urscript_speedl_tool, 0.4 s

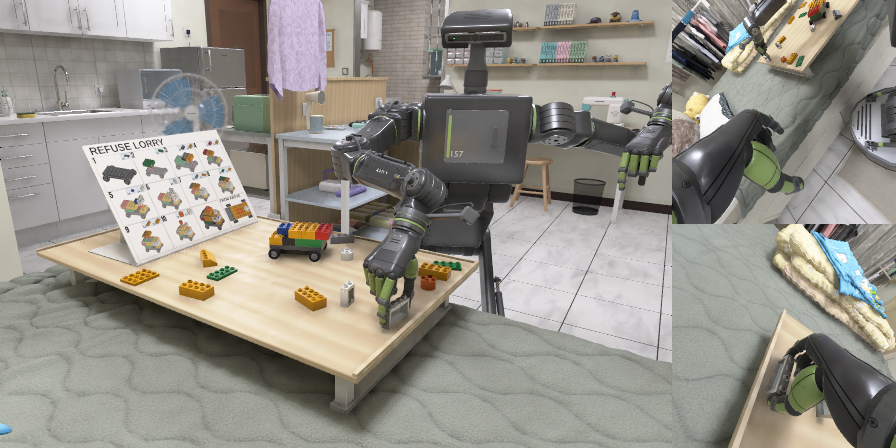R 104 393 768, 0 100 0, -64 0 -77, 38, tips 15 10 124, 15 83 125, 6 43 66, -10 40 59, -21 40 53. L 716 246 1146, 0 100 1, 84 0 55, 51, tips 15 -1 124, 15 -92 126, 6 -43 74, -10 -40 66, -21 -39 60. Base. Camera 529, 0 29 96, 100 0 0

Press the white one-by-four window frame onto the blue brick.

speedl(in_tool([-0.078, -0.070, -0.119, 0.01, 0.01, -0.42]), a=5) # right
rq_move(195) # right
set_thumb([0.000, 0.000, 0.000]) # right
set_index([0.000, 0.000, 0.000]) # right
set_middle([0.000, 0.003, -0.009]) # right
set_ring([0.000, 0.004, -0.005]) # right
set_little([-0.001, 0.002, -0.003]) # right
speedl(in_tool([0.000, 0.000, 0.000, 0.00, 0.00, 0.00]), a=5) # left
rq_move(119) # left
set_thumb([0.000, 0.000, 0.000]) # left
set_index([0.000, 0.000, 0.000]) # left
set_middle([0.000, 0.000, 0.000]) # left
set_ring([0.000, 0.000, 0.000]) # left
set_little([0.000, 0.000, 0.000]) # left
set_base([0.000, 0.000, 0.000])
